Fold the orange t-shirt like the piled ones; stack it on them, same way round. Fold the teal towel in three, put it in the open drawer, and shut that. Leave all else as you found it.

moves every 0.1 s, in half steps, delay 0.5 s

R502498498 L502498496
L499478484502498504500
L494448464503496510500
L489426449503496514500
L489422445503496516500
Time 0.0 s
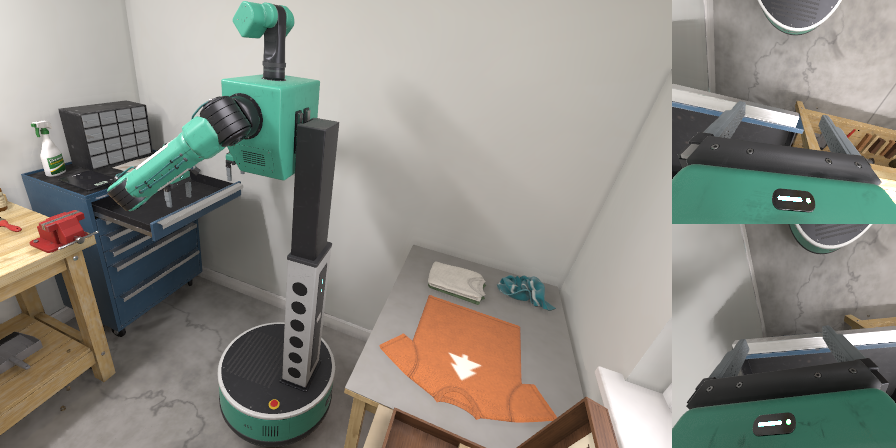C528 R388680688500600500467500406110e481628700 L348679600500600500467500406110e352629506

L489422447505494516500
L489422447505494516500
L489420447503496516500e482464457
L489420447503496516500e478454457
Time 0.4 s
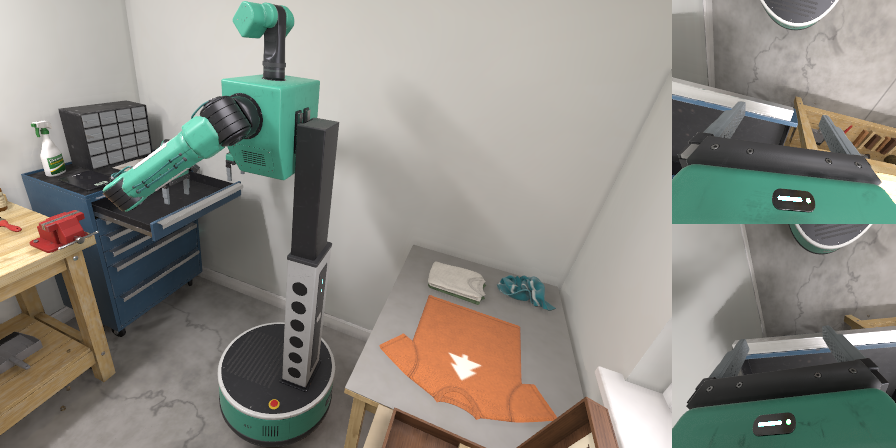C528 R388680688500600500467500406110e481628700 L347672595495600502469500405110e351627503

L489422445503494516500e471434454
L489422445503494516500e467416452
L489420447503494516500e473418452
L489420447503496514500e481418451
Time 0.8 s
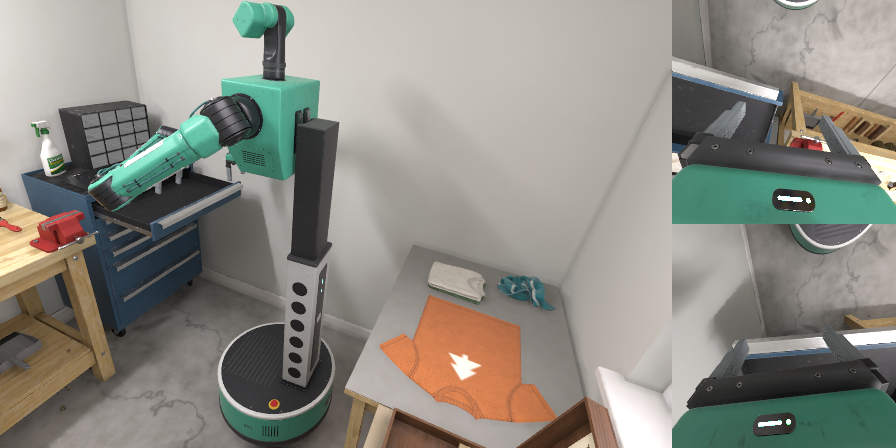C528 R388680688500600500467500406110e481628700 L345658585484599505472500404110e348622492

L491422445503496514500e487420449
L489422445503494516500e493428452
L489420447503494516500e497426454
L489420447503496516500e503428450
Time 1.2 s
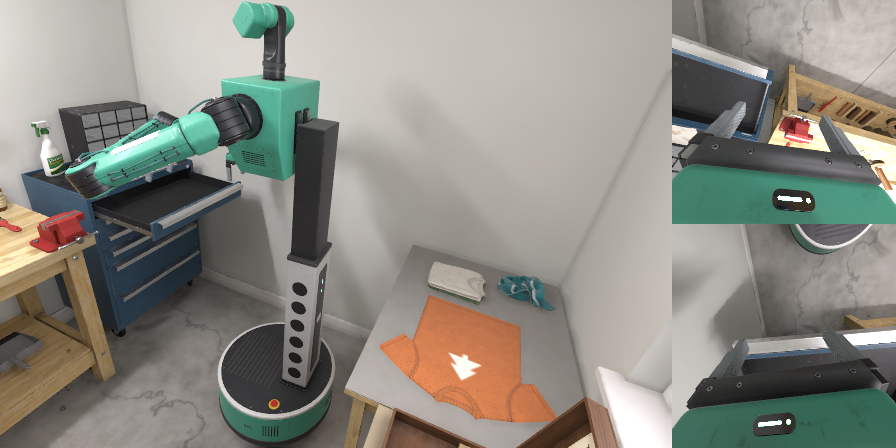C528 R388680688500600500467500406110e481628700 L342639573470595507476499403110e342608482

L494440460503496510500
L499474480502498504500
R500498498 L500494496
hold
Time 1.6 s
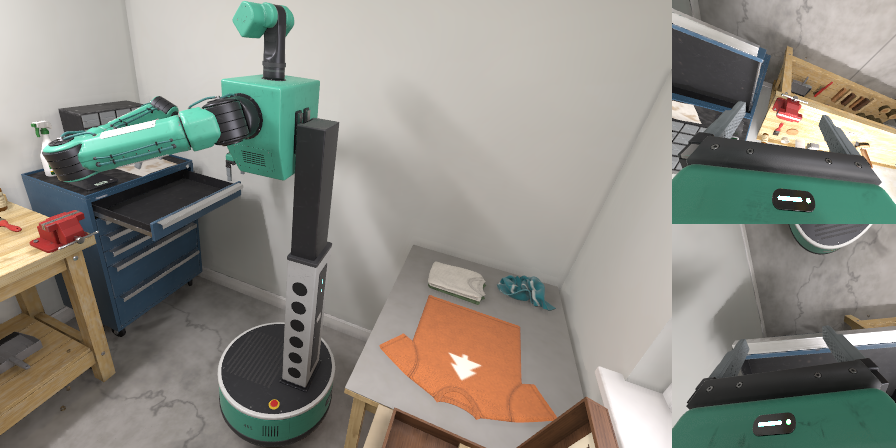C528 R388680688500600500467500406110e481628700 L340622562459591508480500402110e339592471

hold
hold
L504498496
L506498494
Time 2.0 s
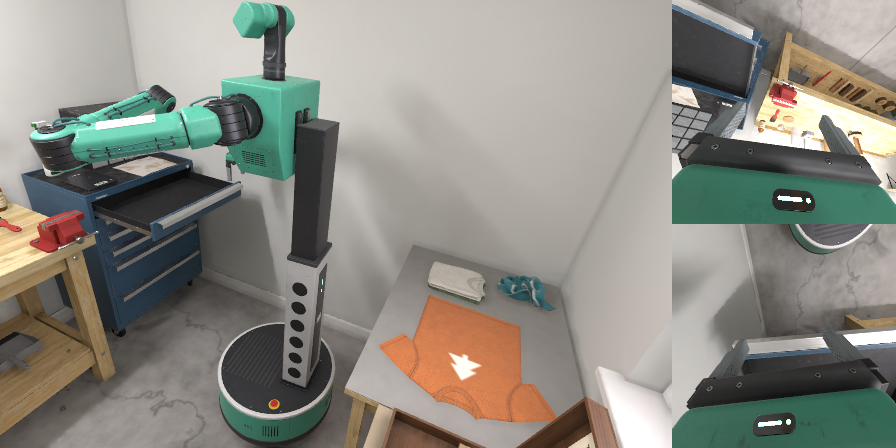C528 R388680688500600500467500406110e481628700 L338612555453588509482500402110e340582463

hold
L502498498
hold
R502498498
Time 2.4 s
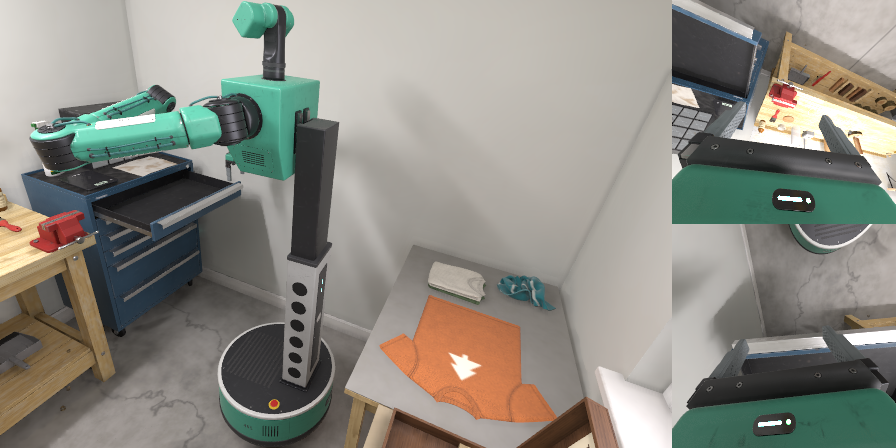C528 R388680688500600500467500406110e481628700 L338612556453588509482500402110e340582463

hold
B501500503
B502501509
B503502515
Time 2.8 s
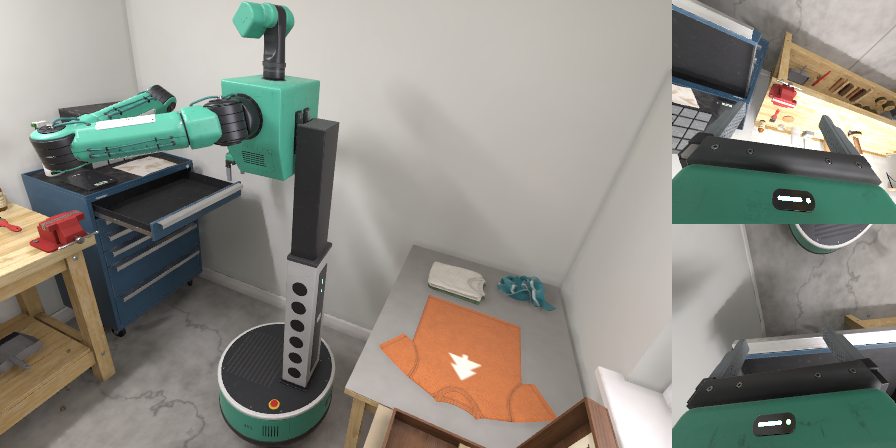C528 R388680688500600500467500406110e481628700 L338612555453588509482500402110e340582463

B504502521
B505502527
B506503532
B508504538
B509504543
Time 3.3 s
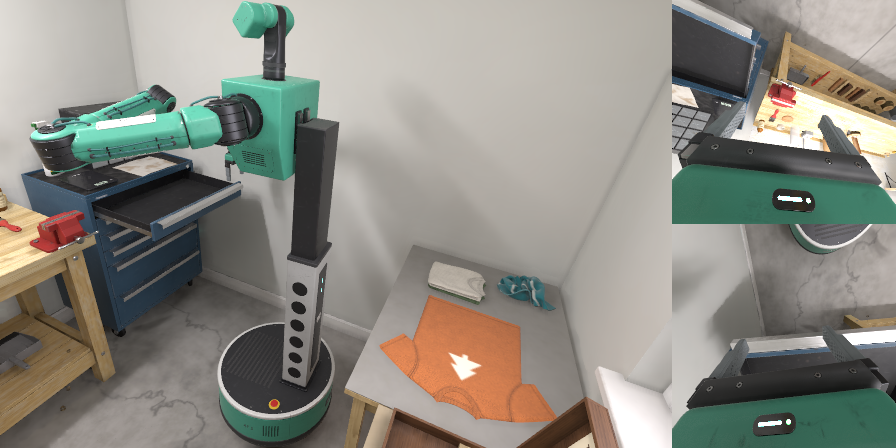C528 R386680687500600500468500405110e479628700 L338612554453588508483500401110e341582462

B509505548
B510505553
B512506559
B513506563
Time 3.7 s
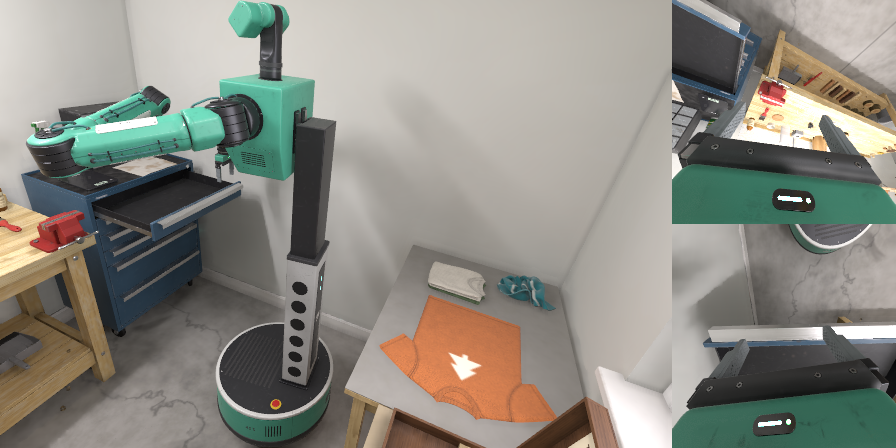C528 R374680680500600500475500403110e465628700 L336612544452588504491500400110e346582452

B513507567
B513507570
B514508573
B515508577
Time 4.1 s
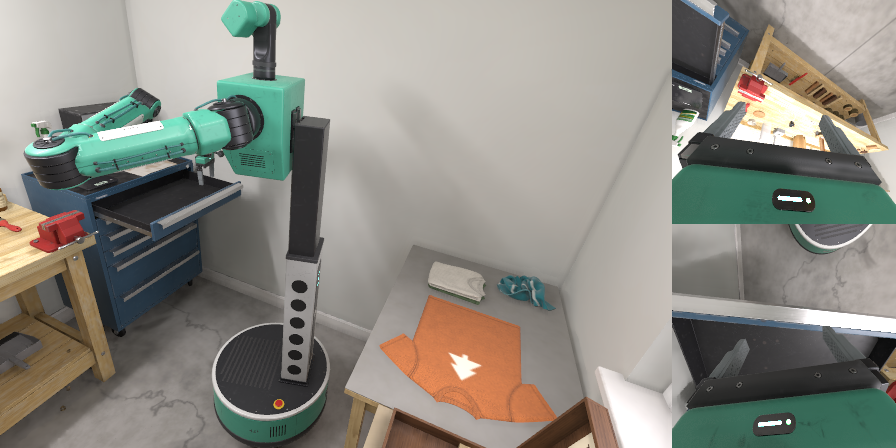C528 R353680665500600500489500401110e441628698 L335612525452588498505500400110e358582435

B516509580
B516509582
B516509584
B517509586
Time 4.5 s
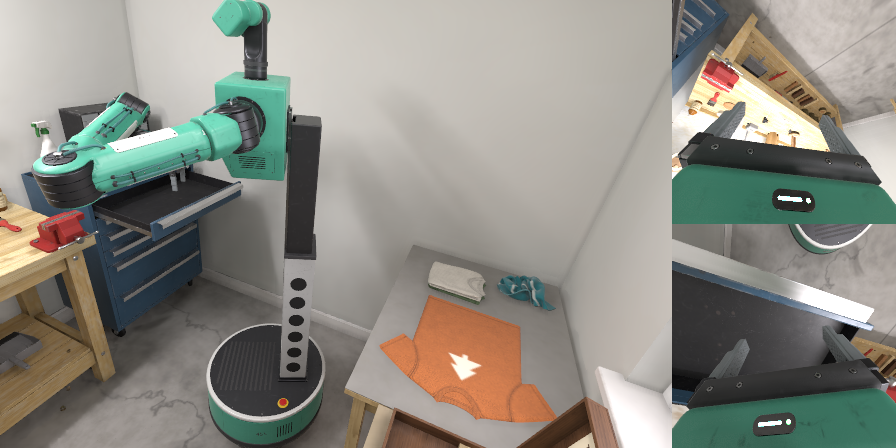C528 R328680640500600500509500400110e408628689 L338612499454588488524500403110e378582415

B517509586
B517509586
B516509587
B517509588
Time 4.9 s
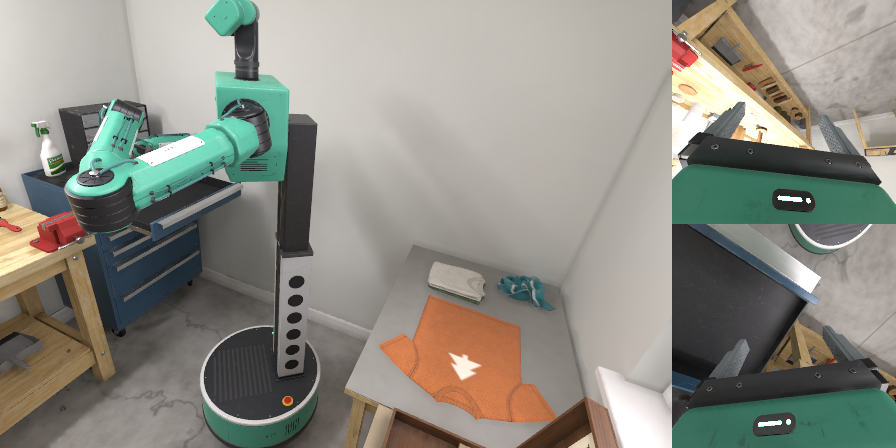C528 R306680603500600500532500405110e371628670 L348612469458588478546500411110e406582396

B517509586
B517509585
B516509583
B516509582
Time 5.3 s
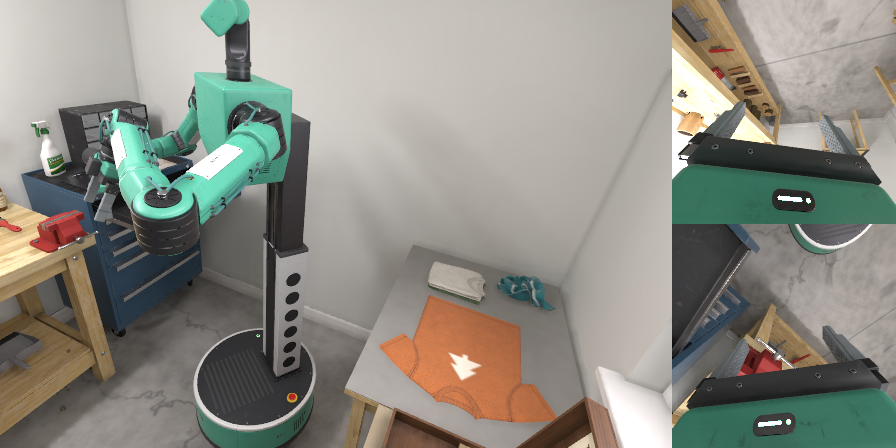C528 R291680559500600500555500417110e338628640 L366612439465588468567500426110e441582385

B515508580
B515508578
B514508574
B514508571
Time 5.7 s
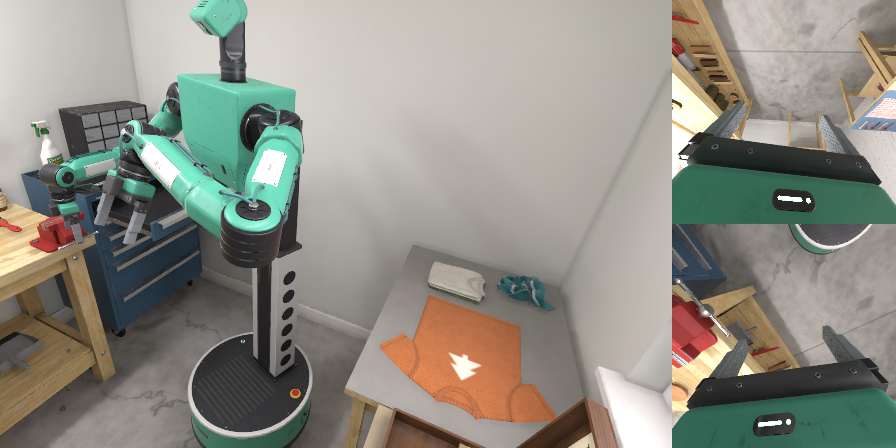C528 R289680512500600500575500434110e313628603 L392612416474588460584500446110e478582382

B513507567
B512506562
B511506559
B511505554
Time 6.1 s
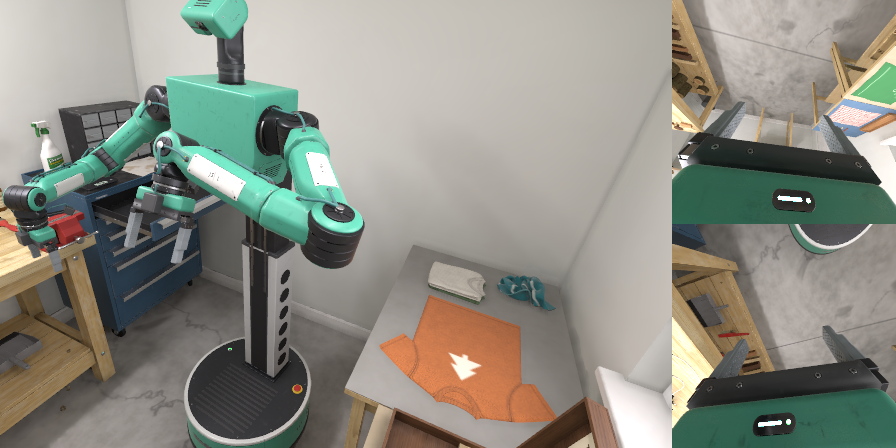C528 R297680470500600500588500453110e299628563 L421612401484588455595500467110e512582388

L502498504 B510505549
B509504544
B507504538
B506503533
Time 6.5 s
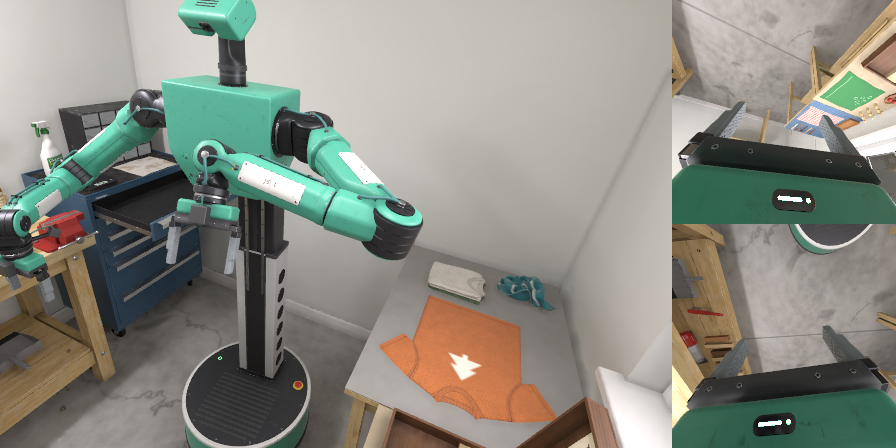C528 R312680436500600500596500472110e295628528 L447612393494588453599500487110e539582400

B505503527
B505502521
B503501515
B502501509
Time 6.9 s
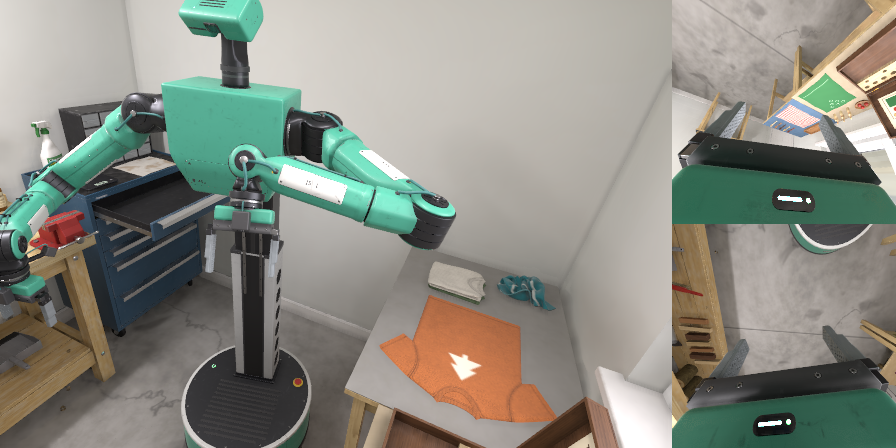C528 R328680414500600500599500487110e297628502 L467612391501588452600500502110e557582411

hold
hold
hold
B500500503
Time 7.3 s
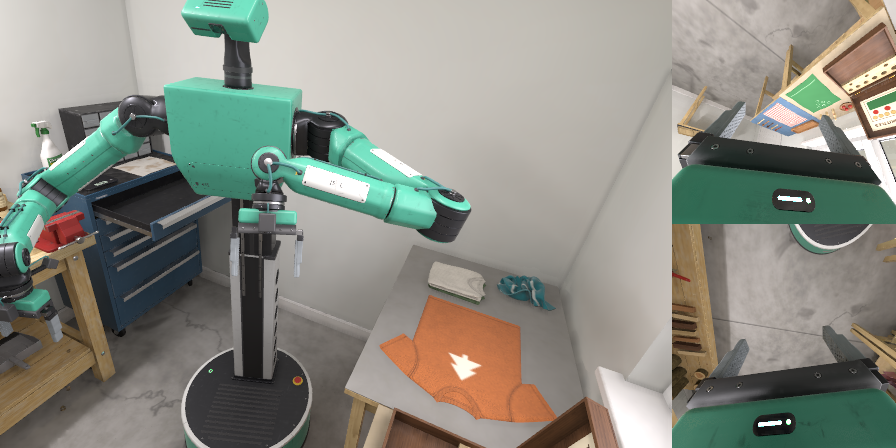C528 R338680402500600500600500495110e300628488 L478612392505588452599500510110e567582419

B500500509
B500500517
B500500526
B500500534
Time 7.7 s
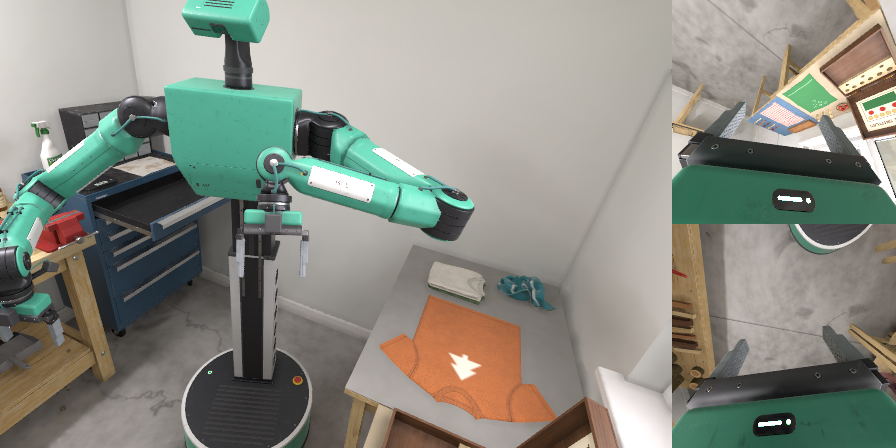C528 R340680400500600500600500497110e300628485 L481612392506588452599500512110e568582421

B500500543
B500500550
B500500557
B500500563
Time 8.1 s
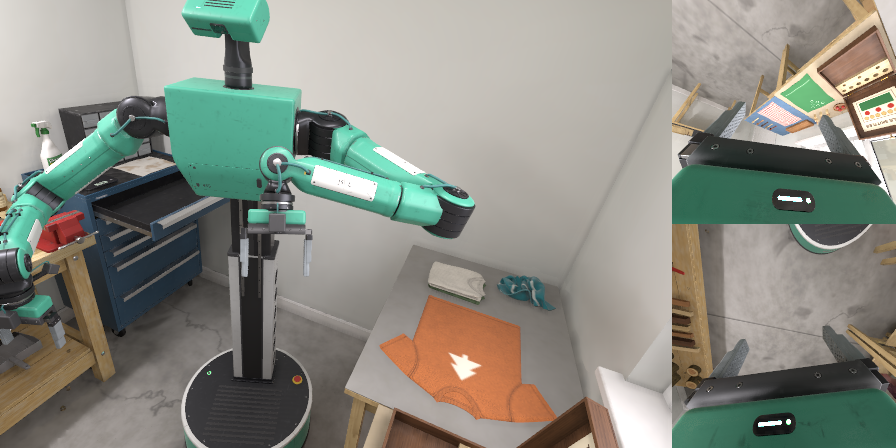C528 R342680397500600500600500499110e301628481 L483612393507588453599500515110e571582424

B500500569
B500500575
B500500579
B500500581
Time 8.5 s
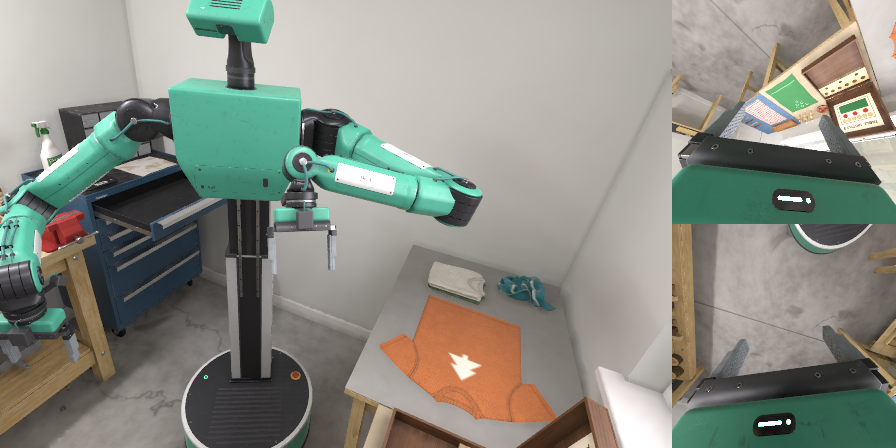C528 R358680386500600500599500512110e306628464 L498612399513588454596500527110e581582441

B500500583
B500500584
B500500584
B500500583
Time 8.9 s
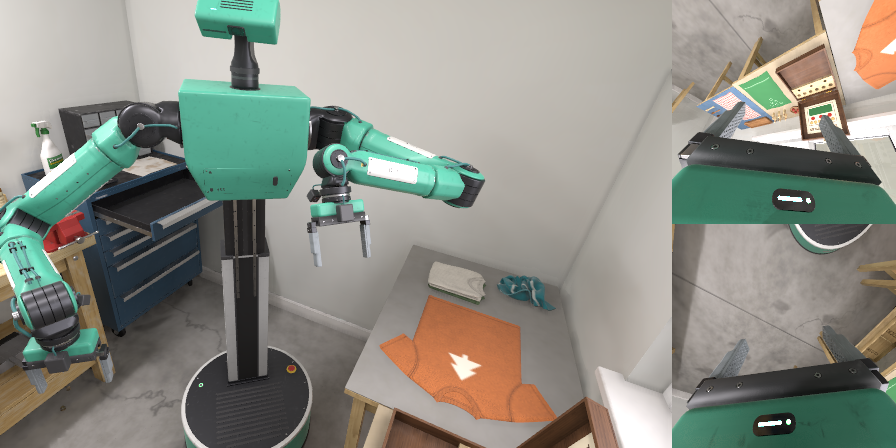C528 R385680372500600500595500531110e319628438 L520612413522588457589500546110e593582471

B500500580
B500500578
B500500574
B500500570
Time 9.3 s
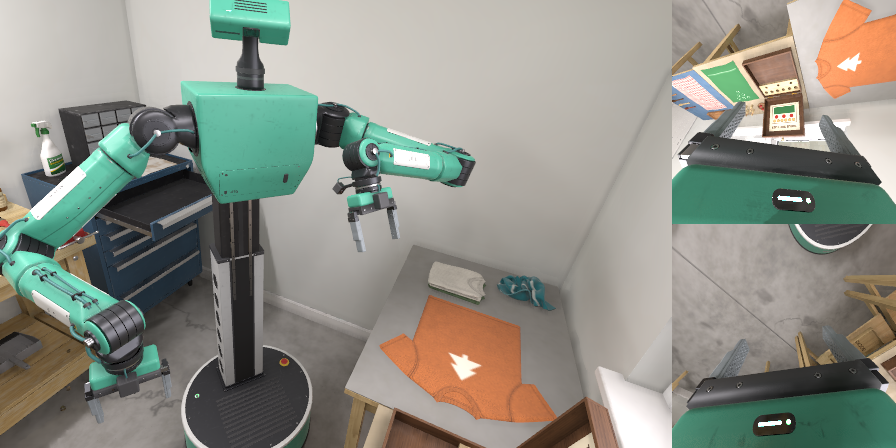C528 R421680363500600500585500553110e341628411 L542612436531588464575500566110e598582509

B500500564
B500500558
B500500550
B500500543
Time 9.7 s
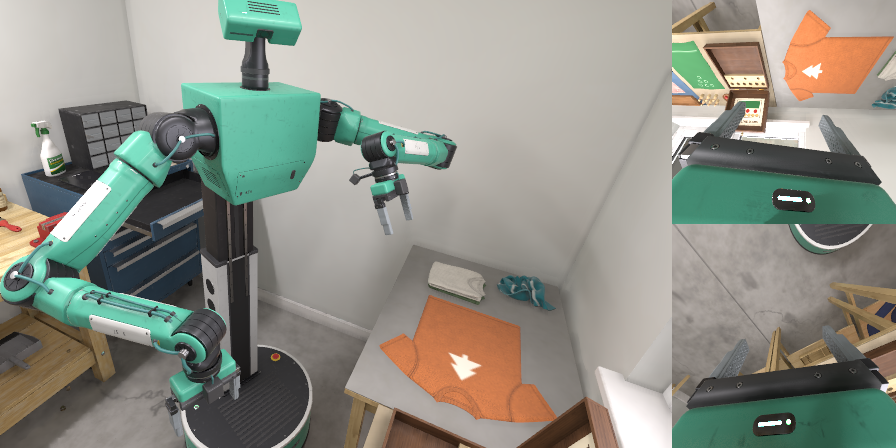C528 R458680363500600500569500572110e368628390 L558612462539588472557500582110e595582547

B500500535
B500500526
B500500517
B500500509
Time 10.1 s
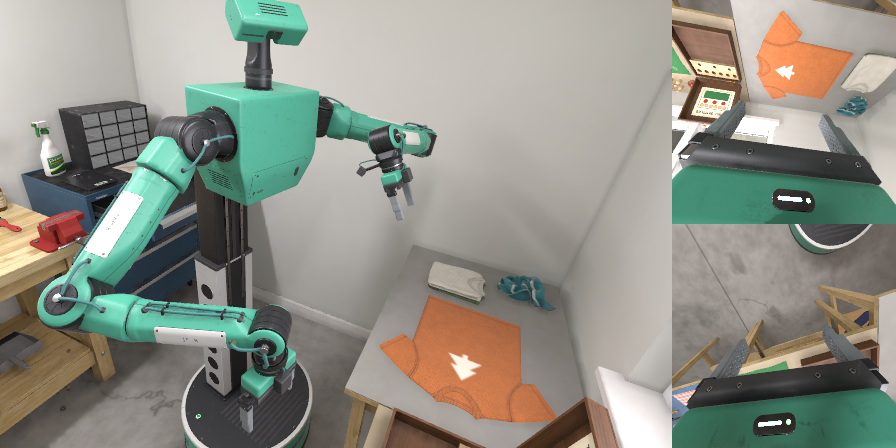C528 R484680368500600500556500583110e394628378 L565612483543588480542500591110e586582576

hold
hold
R510496505500494500460 L506506500502508500460
R522494507500486500460 L516516499504514502460
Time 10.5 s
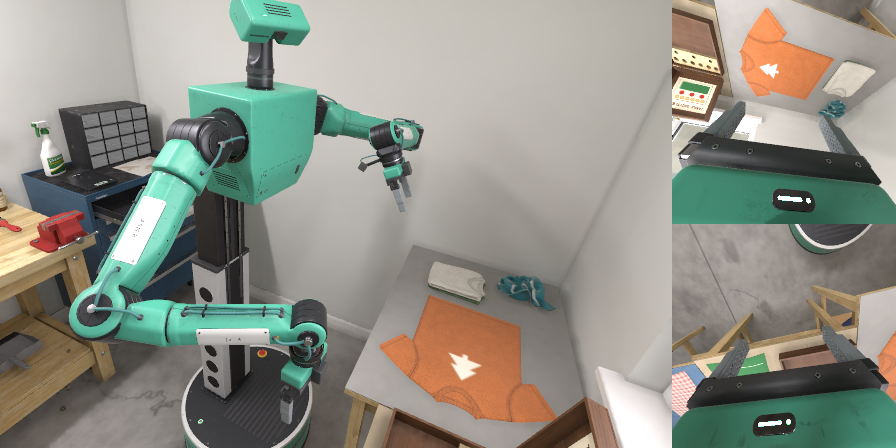C528 R502680375500600500545500589110e408628374 L568612500546588485530500595110e578582591

R528494510500482500460 L522522499506516502460
R530494510500482500474 L522522501506518502461
R530492510500482500500 L520520499504520502500
R530492510500480500500 L520522497506520502500
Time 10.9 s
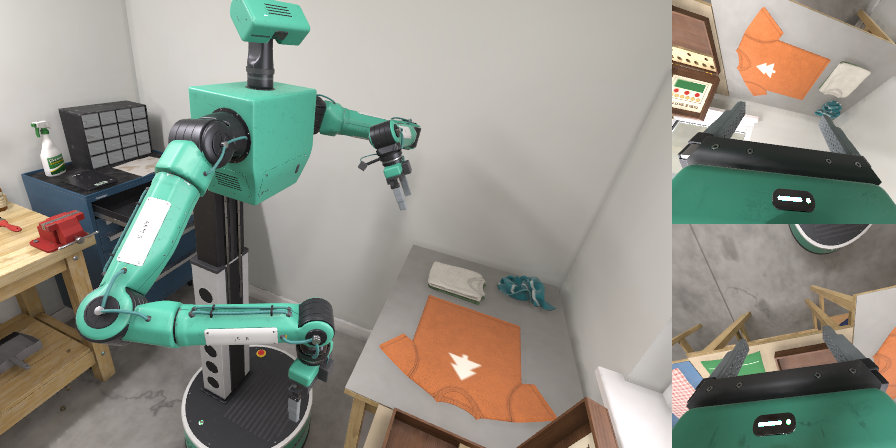C528 R504680376500600500543500590110e411628374 L568612502546588486529500596110e577582594

R531492510500478500500 L522524497506522502500
R535492510500478498500 L526526497506524504500
R539492510500476498500 L528528498508526504500
R541492512500474500500 L530530498508526504500
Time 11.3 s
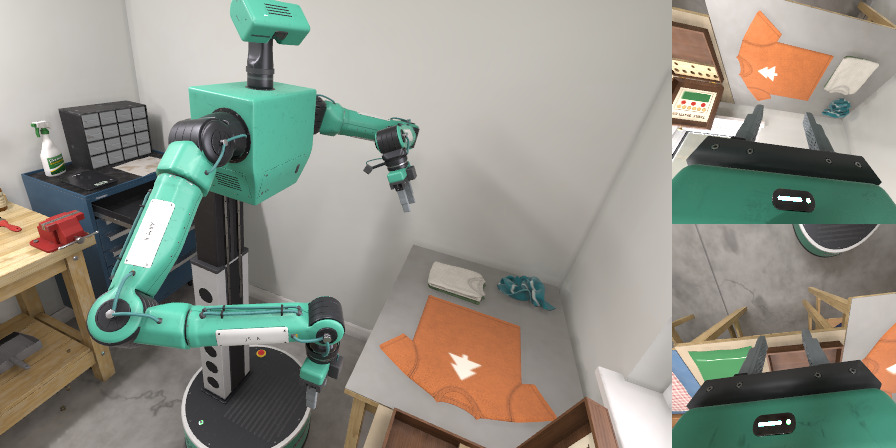C528 R510680377500600500533500595048e416629373 L572617501543589484540497592049e576583597

R543490514500474500500 L530532498508528504500
R545490513498472500500 L532534498508530502500
R547490513498470500500 L534534496510530503500
R549490513500468500500 L536536496510532505500
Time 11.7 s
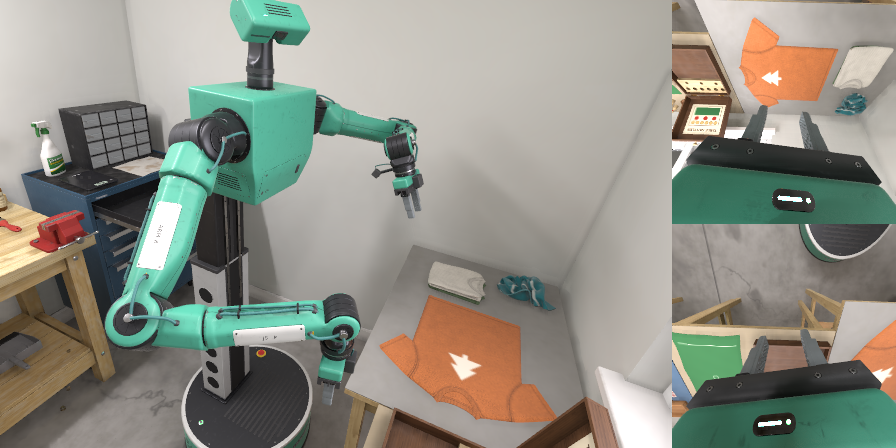C528 R516678378500600500519500598048e424630373 L577621500539590482553494585048e574584600

R551490513500468498500 L536538496510534505500
R551490515500468498500 L538540496510534505500e505500488
R551490515500468500500 L536538496510534505500
R553488513500466500500 L538538496510534505500
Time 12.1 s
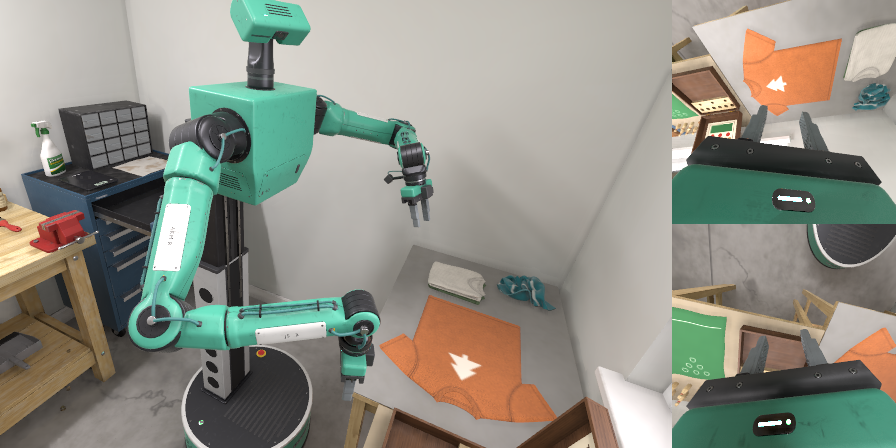C528 R525677381500600500500500600048e434631374 L584628499532593481569491572048e573585602

R553488515500466500500 L538538496510534505500
R553488515500466498500 L538538496510536505500
R551490513500468498500 L536538496510534505500
R549490513500468500500 L534536496510534505500
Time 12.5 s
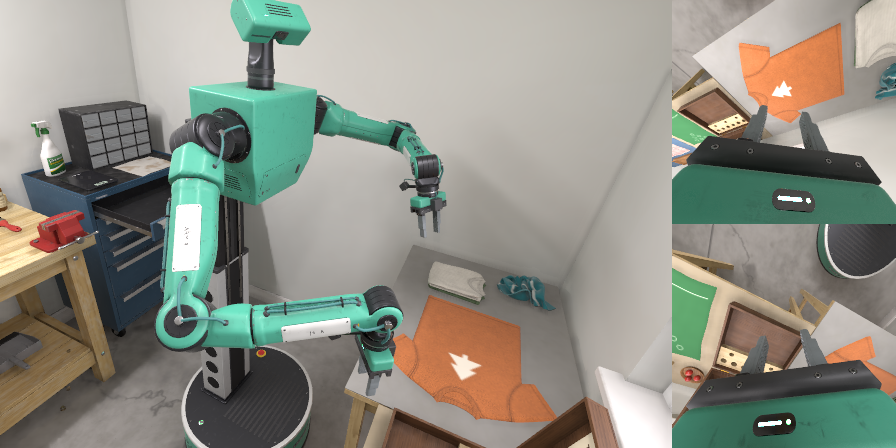C528 R538675383500600500474500597048e445630375 L593638497523596481586489550048e574585600

R547490513500470500500 L534534498510532503500
R545490513500472498500 L534534498510530503500
R543490512500472498500 L532532498510528503500
R541490510500474500500 L528528498508526502500
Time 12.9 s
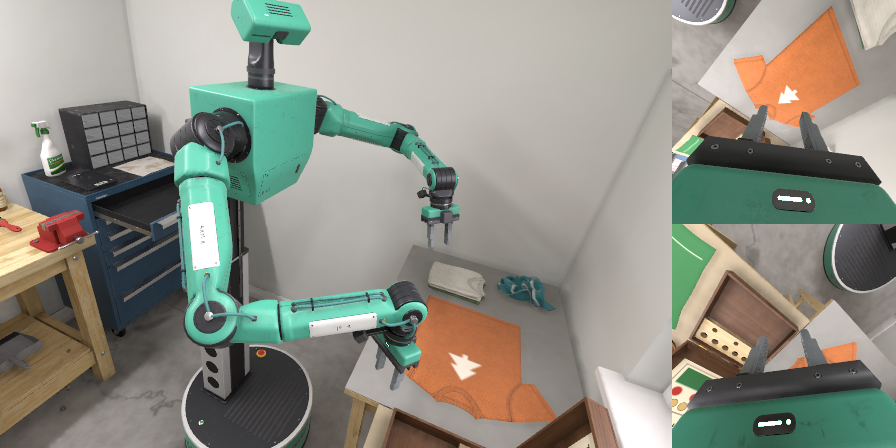C528 R550673386500600500451500587048e457628376 L602646496515598484596490525048e575587596

R537490510500476500500 L526526497508526502500
R535492510498478498500 L526526499508524502500
R534492508498478498500 L524524499506522502500
R530492510500480500500 L522522499506520502500
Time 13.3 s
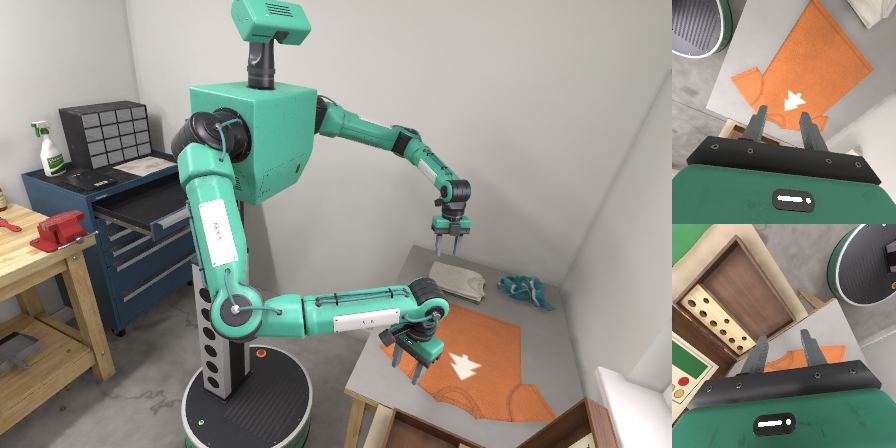C528 R561671389500600500432500574048e468625379 L610654495508599489600492500048e577589589

R528492510500482500500 L522520497506520502500
R528494508500482498500 L520518499506518502500
R526494505500482498500 L518518499506518502500
R522494507500484500500 L516516499504516502500e504500466
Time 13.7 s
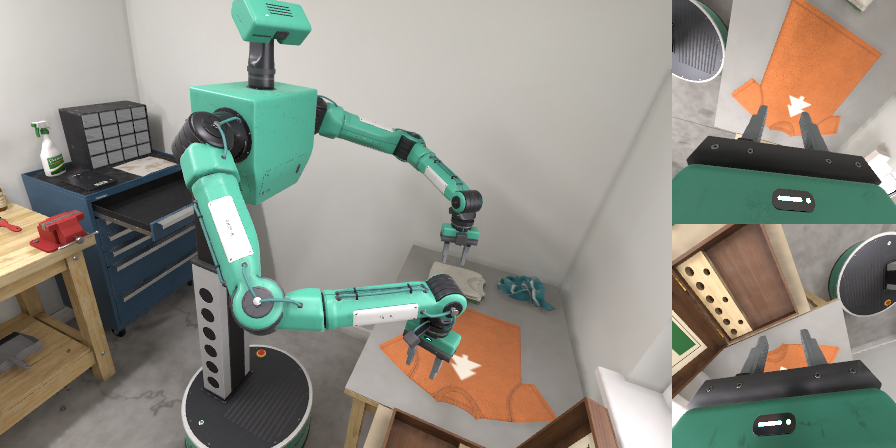C528 R569670391500600500421499561048e477622381 L616660495504600493598494483048e578590583

R514494505 L510508499502510500500
R502496502
hold
hold
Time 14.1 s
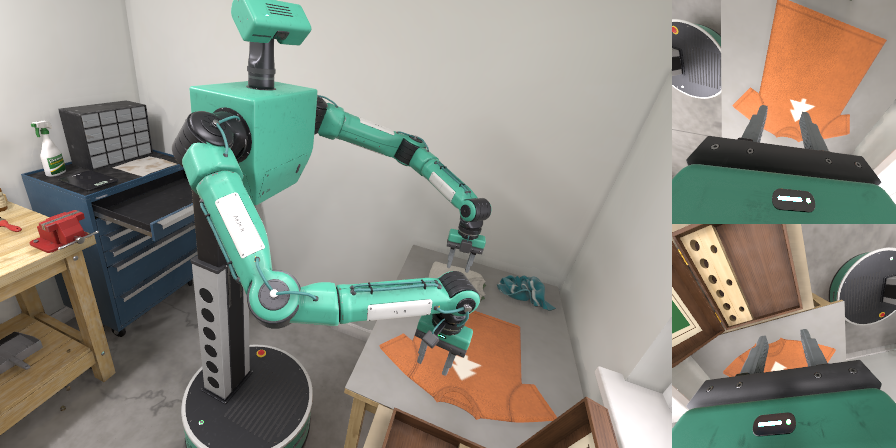C528 R576669392500600500413500549048e483619384 L622665494501600497595498468048e579592576

L496498500
hold
hold
R498498502
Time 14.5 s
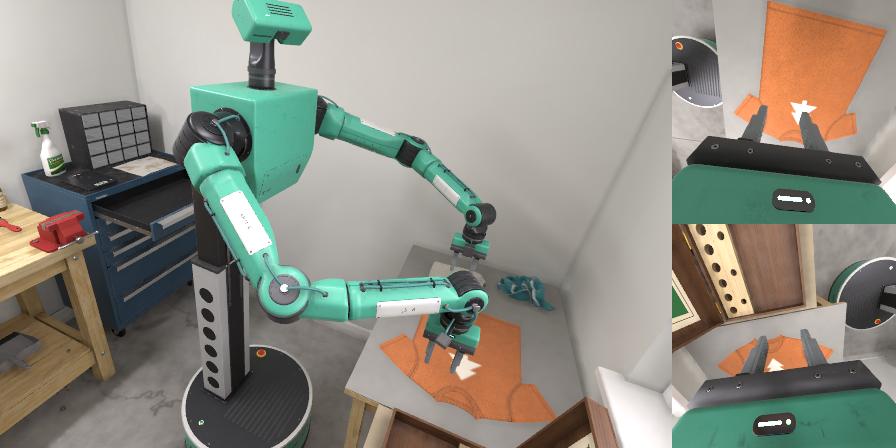C528 R580668393500600500409500541048e487618386 L625668494500600500591500459048e579592573

hold
hold
hold
B502502501
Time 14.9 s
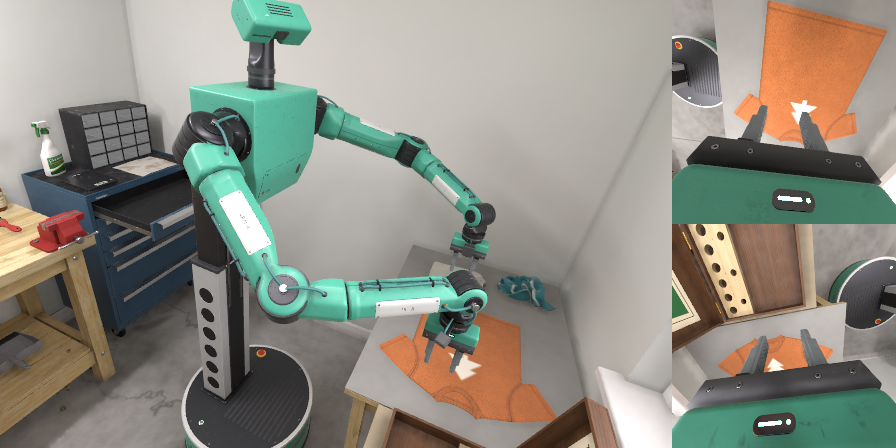C528 R580668393500600500409500541048e486618386 L625668494500600500591500459048e579592573

B508508501
B518517501
B527526502
B534533503
B540538503
B545542503
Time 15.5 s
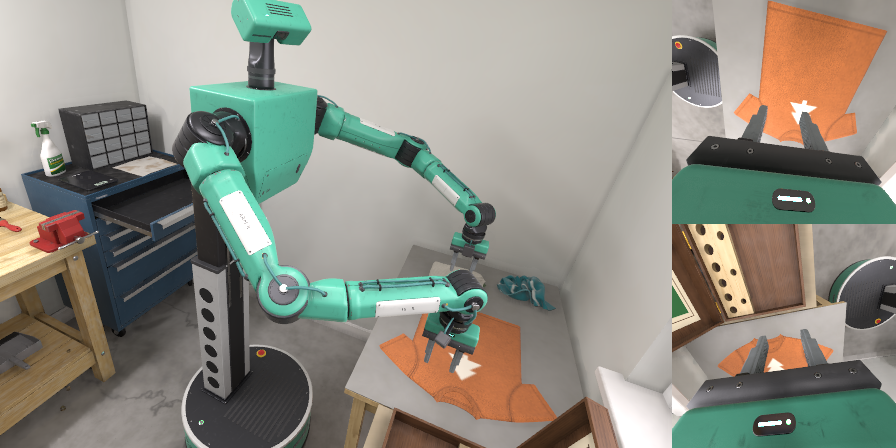C528 R580668393500600500409500541048e487618386 L625668494500600500591500459048e579592573

B546544503
B546544503
B544542503
B540539503
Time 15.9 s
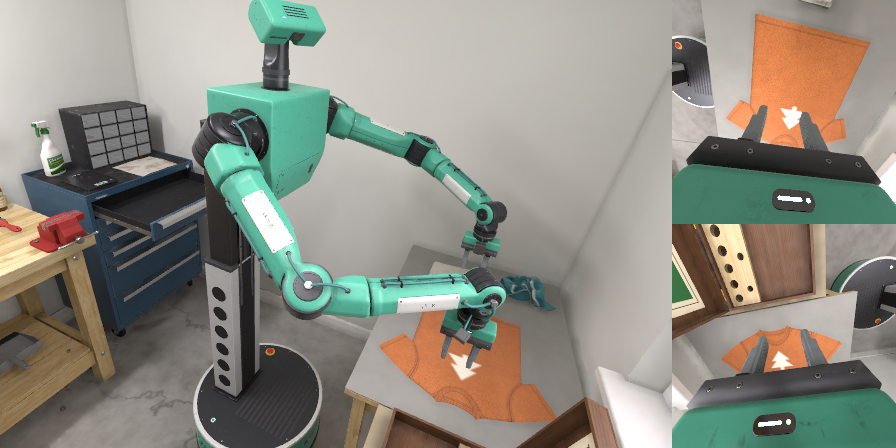C528 R594668399500600500409500541048e502618391 L639668500500600500592500460048e593592578

B534533502
B527526502
B519518502
B510509501
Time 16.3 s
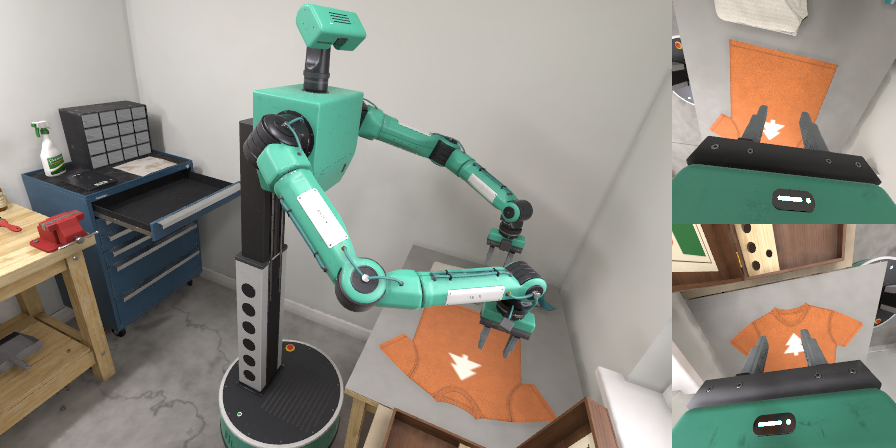C528 R621668409500600500408500540048e528618400 L665669510500600500592500461048e617592588

hold
hold
hold
hold
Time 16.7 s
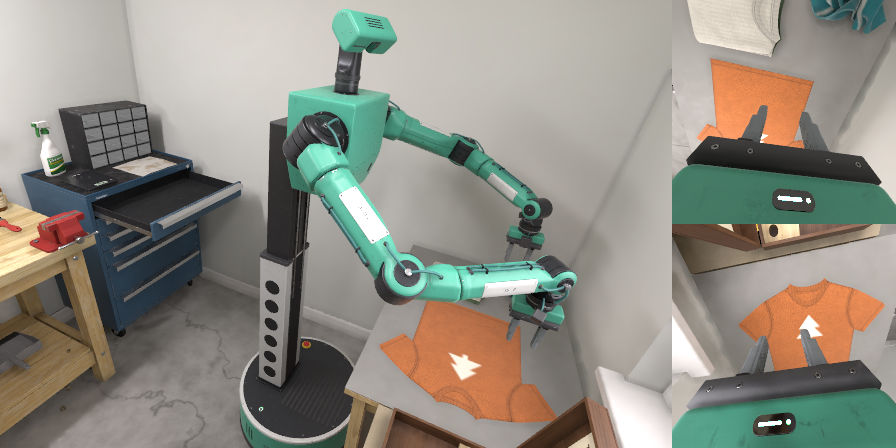C528 R641668417500600500408500539048e548618407 L684669518500600500592500461048e637592597

hold
hold
hold
hold
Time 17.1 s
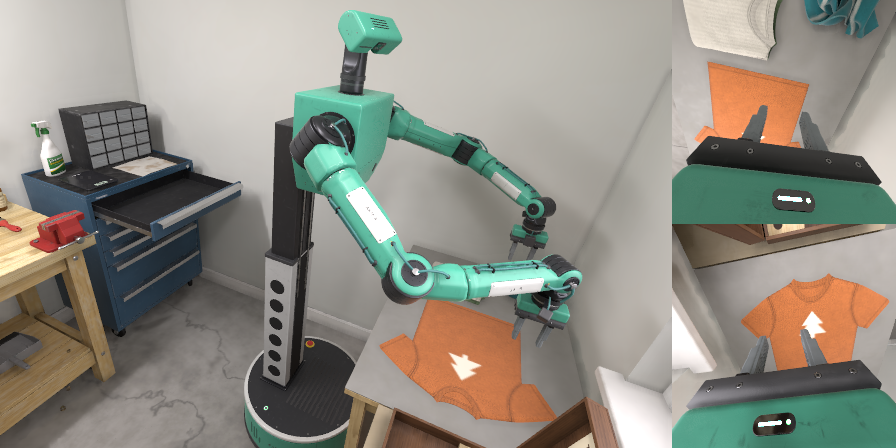C528 R645668418500600500408500539048e551618408 L688668520500600500592500461048e640592598

hold
hold
R498504500 L498504500
R500514502e508512504 L498514500e501518490
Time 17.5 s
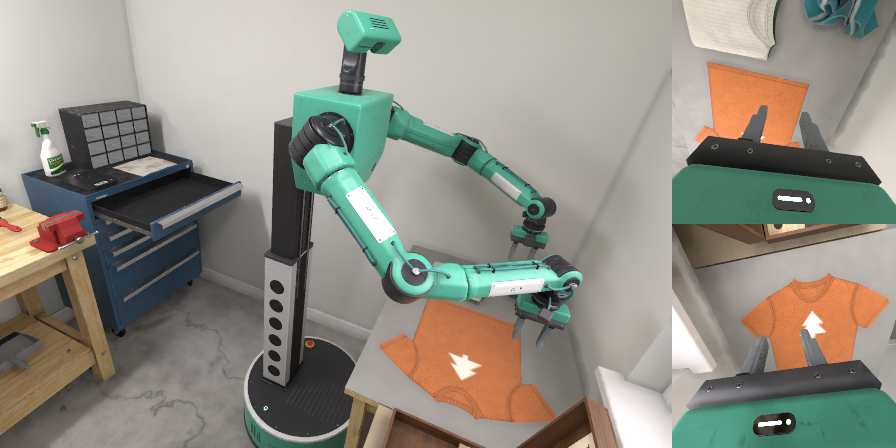C528 R645668418500600500408500539048e552618408 L688669520500600500592500461048e640592597

R498526502e508528504 L498528502e500532492
R498538502e506540504 L498538502e500544492
R498548500e506544506 L498546500e499550490
R496552500e506546506 L496552500e499552488
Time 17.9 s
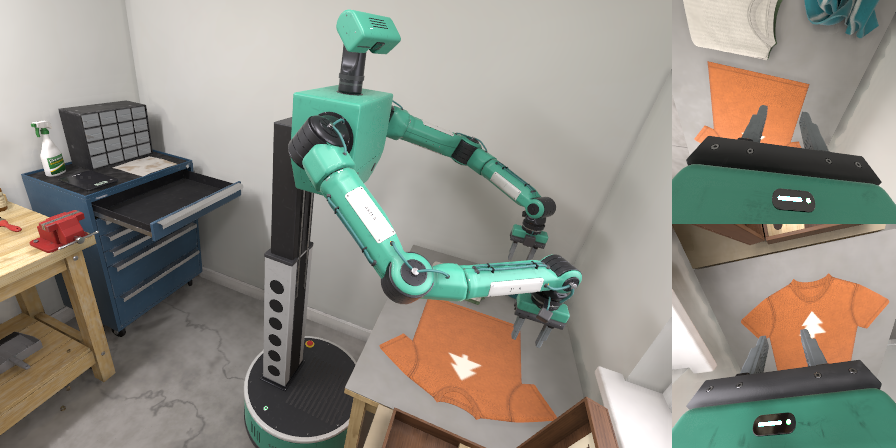C528 R645668418500600500408500539048e552618408 L687668520500600500592500461048e640592598

R496544500e506542506 L498546500e501546490
R498540502e506540504 L498538502e500542492
R498538502e508540504 L498536500e500544492
R498542500e508542504 L496542500e500546492
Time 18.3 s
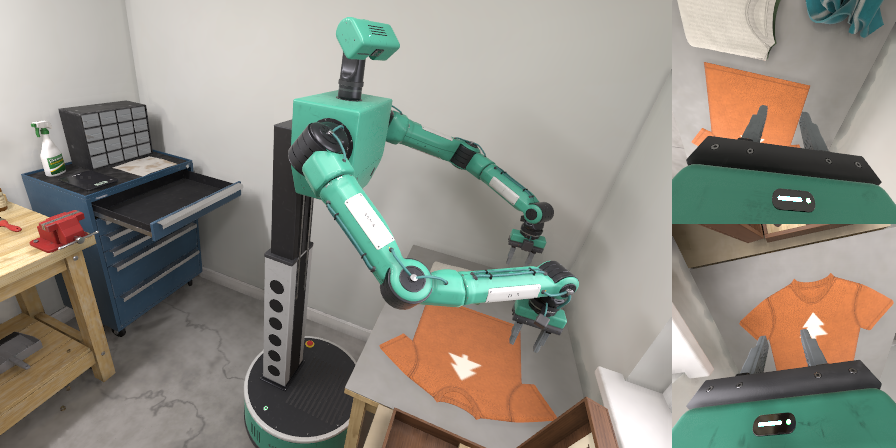C528 R645674418500600500408500539048e552623408 L688674520500600500592500461048e640597597

R498542500e506542504 L496544500e500548492
R498542500e506542504 L498542502e500548492
R498540502e506542504 L498538502e500546492
R496540502e506542504 L498538502e500544492
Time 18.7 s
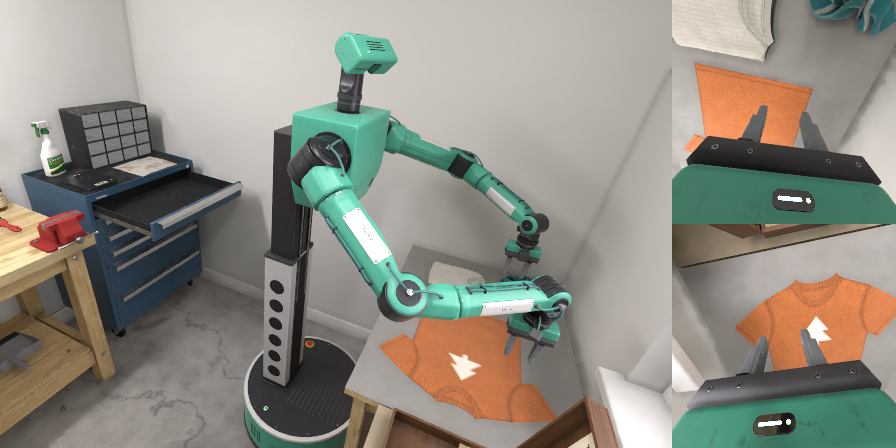C528 R645685418500600500408500539048e551633409 L688685520500600500592500461048e640607597

R496536502e506540504 L498536500e500544492
R498530500e506538502 L498532500e500540492
R498518500e508526502 L498518500e502528494
hold
